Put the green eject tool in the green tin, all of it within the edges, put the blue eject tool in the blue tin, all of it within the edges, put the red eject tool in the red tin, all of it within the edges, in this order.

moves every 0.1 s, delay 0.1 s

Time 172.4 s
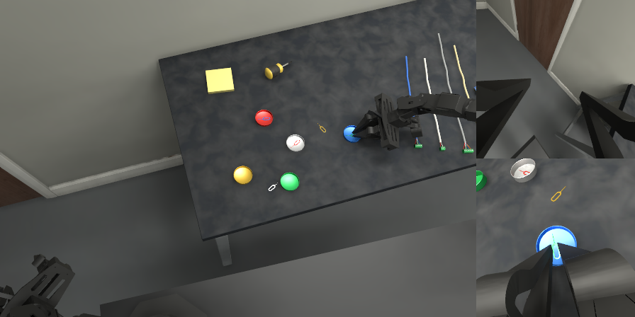C567 R580749375444583501501499600008 L401687274445564553564491577066

R484460499
R476457494505497502500
R466464484504496504500
R457474475503496504500
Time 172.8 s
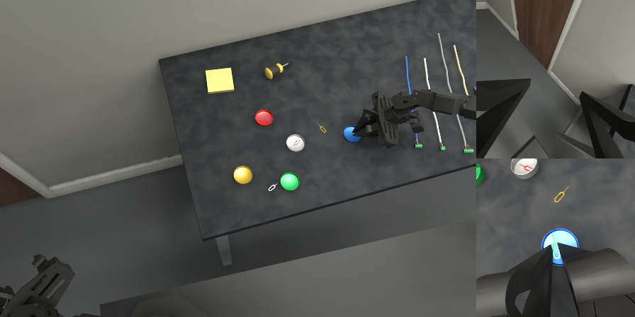C567 R576745372448585500498499600008 L401687274445564553564491577066

R448478468502495504500
R442480464502495504500
R440485461502495504500
R440487460502495504500
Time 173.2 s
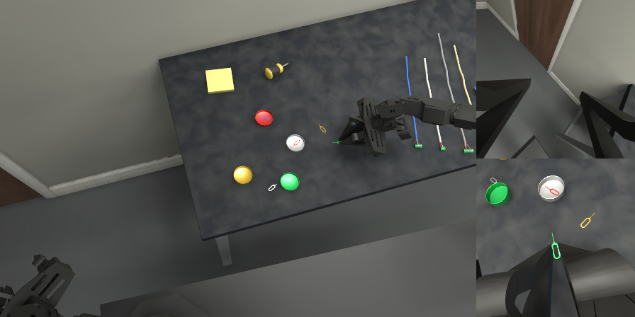C567 R561741361446584498493499600008 L401687274445564553564491577066

R441489459502495504500
R443490460502495504500
R448490464502495504500
R454491470501496504500
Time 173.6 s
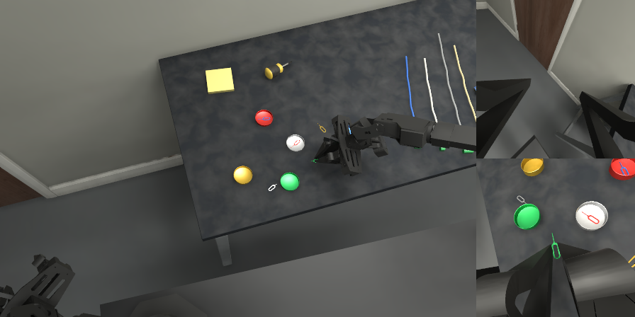C567 R545742347445584495488498599008 L401687274445564553564491577066

R463492478501497504500
R471492485
R478492491
R483490494502499503500
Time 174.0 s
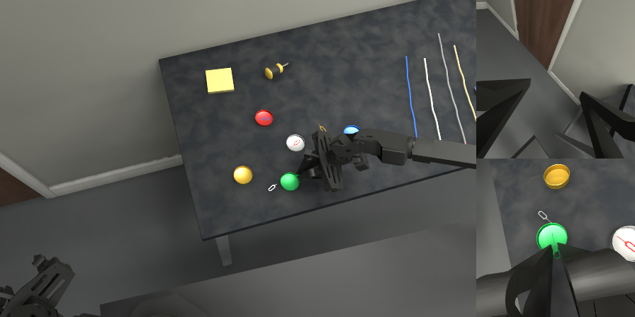C567 R537743341445583494486498599008 L401687274445564553564491577066

hold
hold
hold
hold
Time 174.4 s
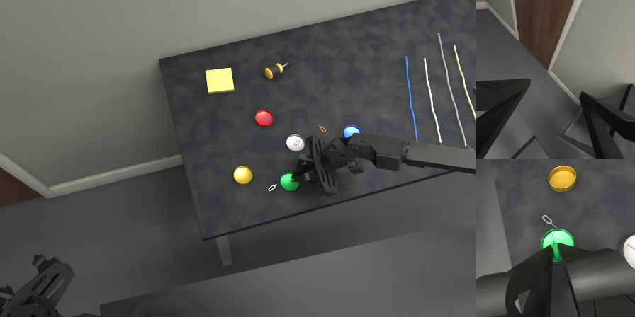C567 R535744340445583494485497599008 L401687274445564553564491577066

R490493500501500504500
R488498500501499504500
R489505499
R493508498501499503500
